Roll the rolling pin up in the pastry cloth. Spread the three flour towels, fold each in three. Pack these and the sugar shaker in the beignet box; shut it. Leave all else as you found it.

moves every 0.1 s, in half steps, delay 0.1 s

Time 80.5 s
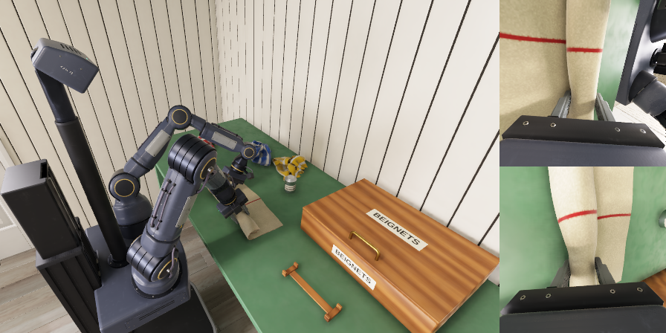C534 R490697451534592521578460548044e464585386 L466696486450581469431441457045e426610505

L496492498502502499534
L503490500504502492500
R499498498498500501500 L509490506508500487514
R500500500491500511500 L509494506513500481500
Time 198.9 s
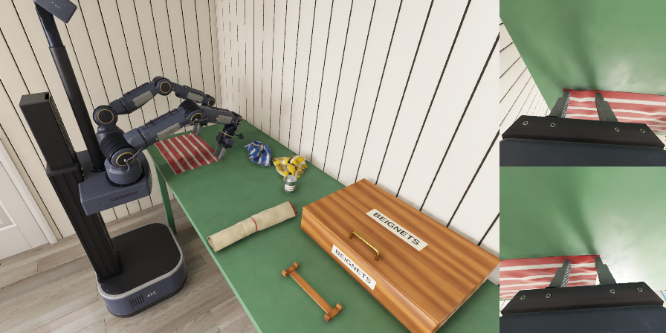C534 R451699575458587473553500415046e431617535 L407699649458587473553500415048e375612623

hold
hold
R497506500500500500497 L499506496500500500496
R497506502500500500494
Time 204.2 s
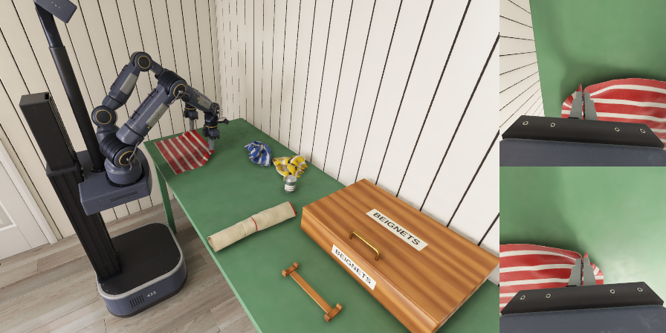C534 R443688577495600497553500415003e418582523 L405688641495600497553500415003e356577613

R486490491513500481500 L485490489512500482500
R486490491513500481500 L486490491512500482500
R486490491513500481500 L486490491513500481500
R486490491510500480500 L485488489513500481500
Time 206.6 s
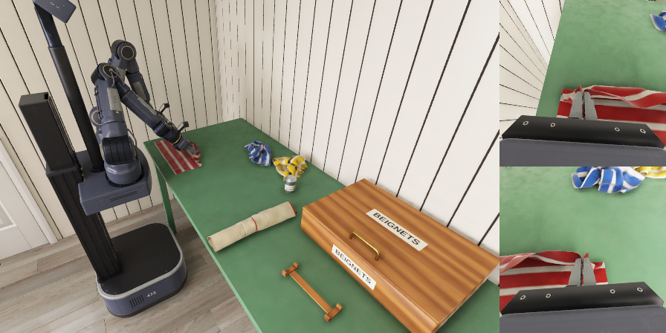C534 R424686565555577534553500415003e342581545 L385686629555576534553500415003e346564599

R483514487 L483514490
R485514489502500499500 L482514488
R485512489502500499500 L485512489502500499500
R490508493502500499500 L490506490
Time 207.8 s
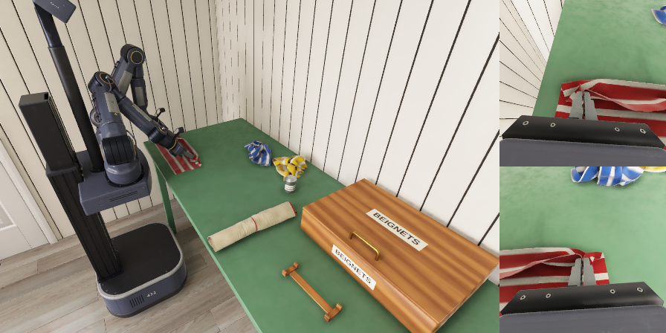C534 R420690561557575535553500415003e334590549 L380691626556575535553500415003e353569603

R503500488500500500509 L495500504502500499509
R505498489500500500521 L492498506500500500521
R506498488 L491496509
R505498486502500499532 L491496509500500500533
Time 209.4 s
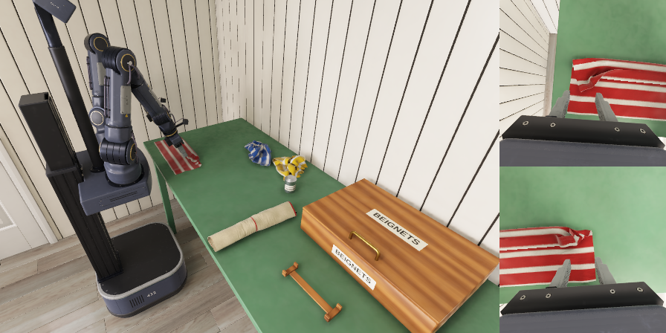C534 R412678550526595515553500415046e380555506 L366678623525595516553500415049e318555594

R480486492490500520500 L483486490488500518500
R490496497497500507503
hold
R499500498500500500500
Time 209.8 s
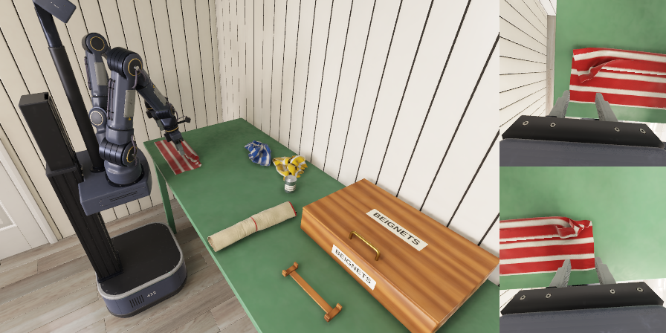C534 R409676549515598509553500415046e388556498 L364676622515598509553500415049e315555594

hold
R499498498
hold
L498498497
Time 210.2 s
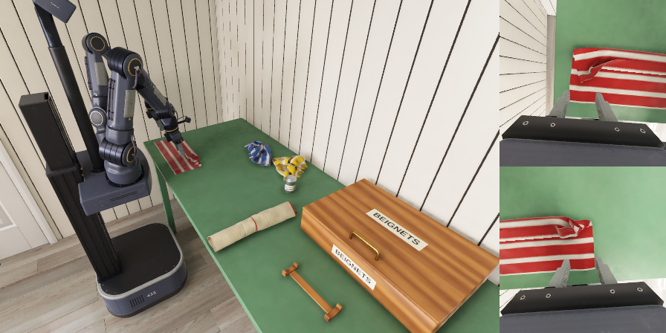C534 R409676549515598509553500415049e388556498 L364676622515598509553500415049e315555594

hold
R499500498
R498502497 L499502498
R490516493498500504500 L491516494498500504500
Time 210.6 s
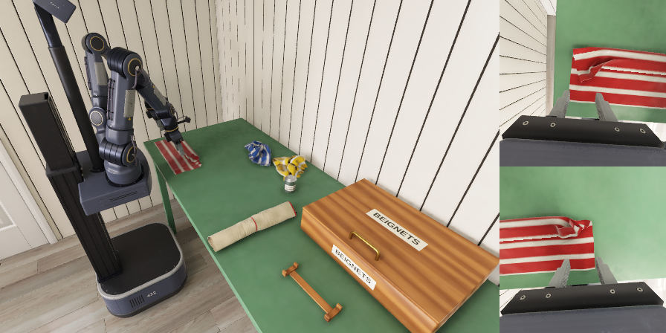C534 R409676549515598509553500415049e388556498 L363676621515598509553500415049e315555594

R481532487494500509500 L482530488494500509500
R478540484493500510500 L479538488494500509500
R477540485494500509500 L479540488494500509500
R477538485494500509500 L478538486494500509500
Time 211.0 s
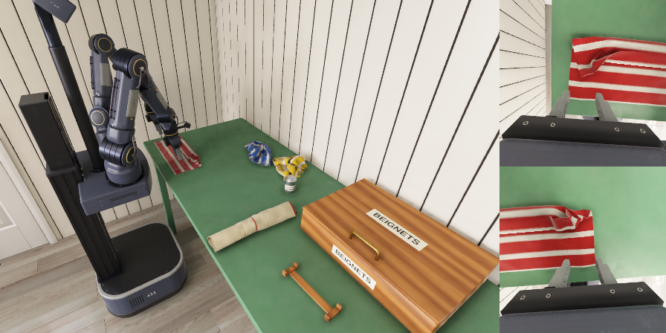C534 R405684546508600505553500415049e391558505 L360684619508600505553500415049e325556596

R477538485495500511500 L477538485494500509500
R478538484495500511500 L478538486494500509500
R479536485494500509500 L479536488494500509500
R486522491 L487522492
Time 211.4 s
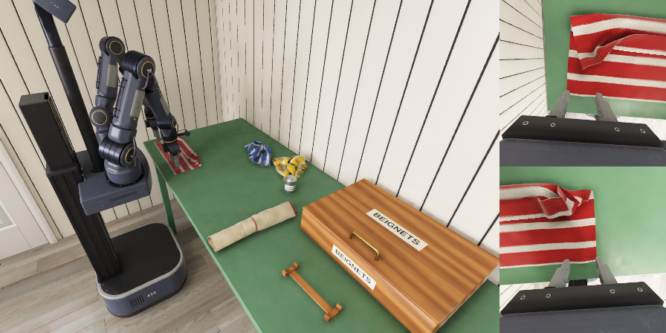C534 R401691543502600501553500415049e395561510 L355692617502600501553500415049e332559599

R495506496 L495506496498500501500
hold
hold
hold
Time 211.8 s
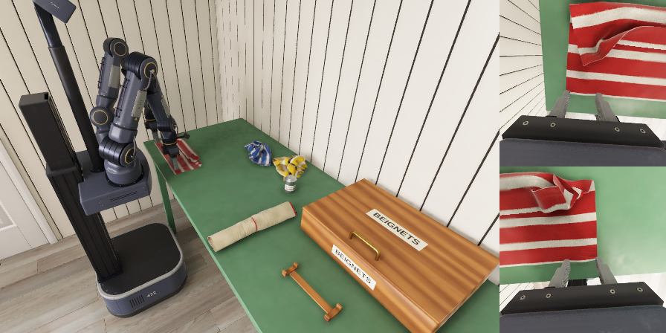C534 R400693543500600500553500415049e396562513 L354694616501600500553500415049e335560601

hold
R499510498 L499510498
R499522498 L499520498
R499526498 L500524500
R499524498 L499524498
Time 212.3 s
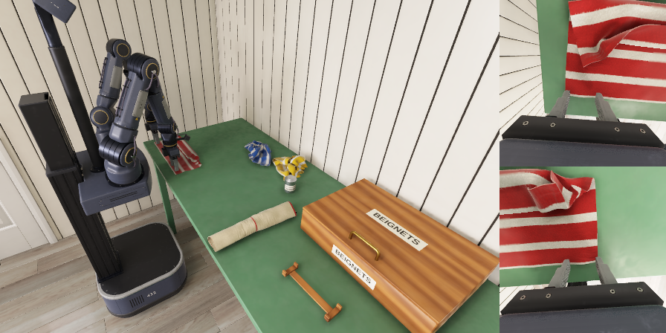C534 R400697543500600500553500415049e397565517 L355697616500600500553500415049e339563604

R499518498 L499518498
R499512498 L499512498
R499508498 L499508498
R499508498 L499508498
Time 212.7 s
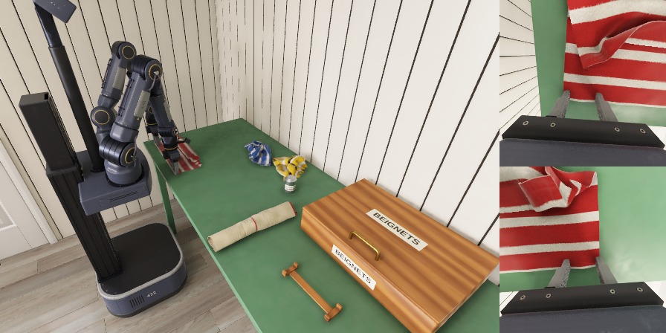C534 R400700543500600500553500415049e397567521 L355701616501600500553500415049e342565606

hold
R499504498500500500495 L499504498500500500495
L500504497
R498504501500500500492 L501504494498500501492
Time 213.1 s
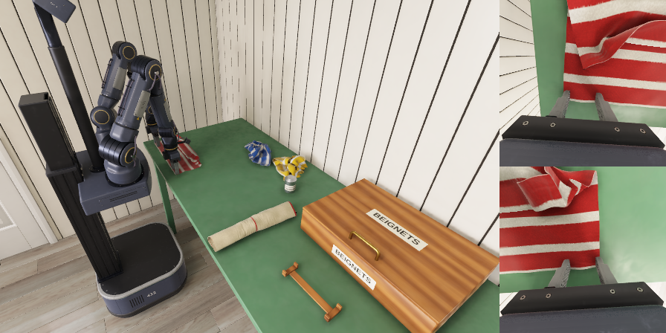C534 R400701543500600500553500415049e397567522 L355701616501600500553500415049e343565606

R497504502
R497504502 L501504494500500500500
R497504502500500500495 L501504494500500500495
R497504502 L503504493500500500492
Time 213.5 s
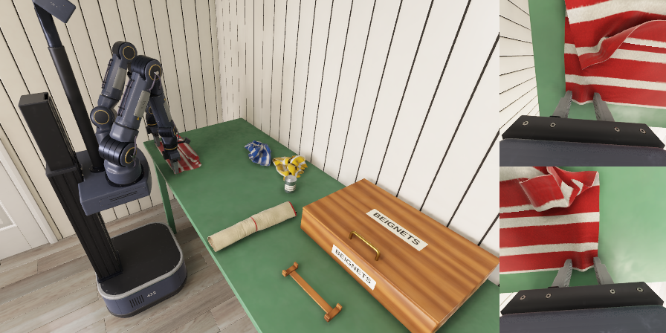C534 R399701544500600500553500415036e397567522 L355701616500600500553500415036e343565606

R497504502500500500496 L501504494
R497504502500500500492 L501504494500500500495
R497504502 L501504494
R498504504500500500496 L501504494500500500496
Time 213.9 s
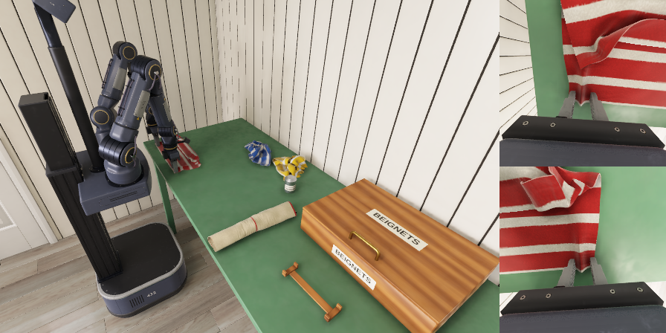C534 R399701544500600500553500415028e397567522 L355701615500600500553500415028e344565605

R498504504 L501504494
R498504504500500500496 L502504496500500500496
R497504502 L502504496
R498504504500500500496 L502504496500500500496
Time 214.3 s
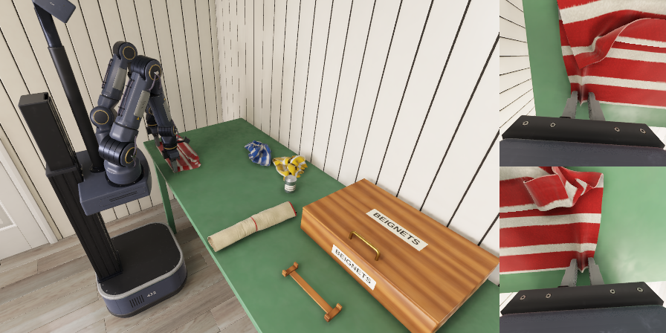C534 R398701545500600500553500415020e396567523 L356701614500600500553500415020e344565605

R499498498 L499500498
R500498497
L499500498
hold
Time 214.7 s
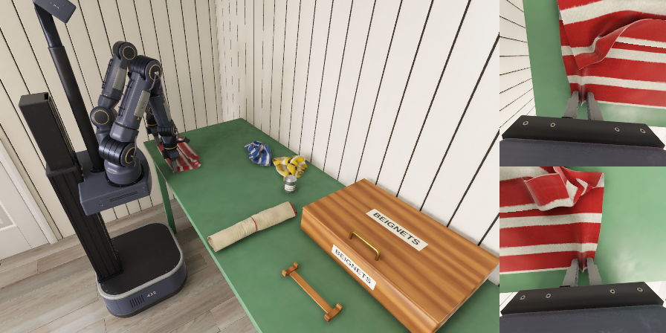C534 R398701545500600500553500415016e396567523 L356701614500600500553500415016e344565604

L499500498
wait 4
R497500500500500500496 L500500497500500500496
R498500501
R497500502500500500494 L501502494500500500494
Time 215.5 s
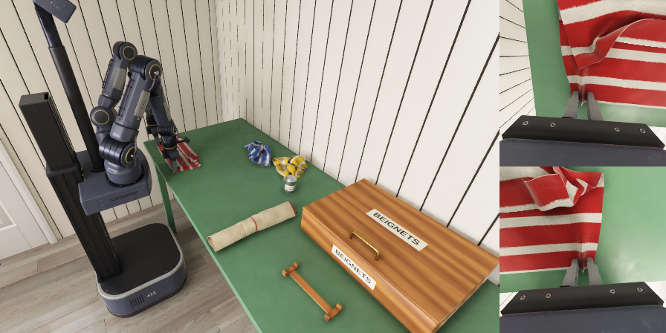C534 R398700545500600499553500415016e396567523 L356701614500600500553500415016e344565605

R497502502 L501502494500500500496
R497502502502500499497 L501502494500500500497
L501502494
R497502500500500500497 L501502494500500500497
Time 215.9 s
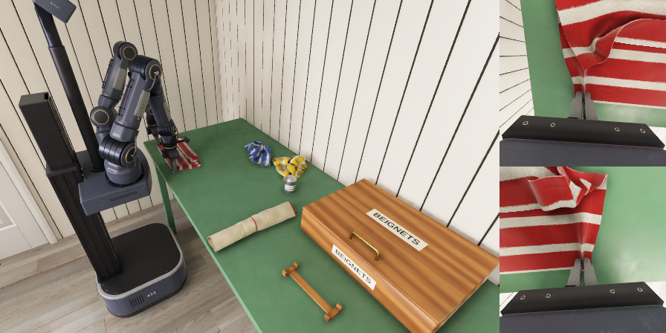C534 R398701546500600500553500415004e396567524 L356701613500600500553500415003e345565604

R496502501 L501504494
hold
L498504497500500500504
R500502500
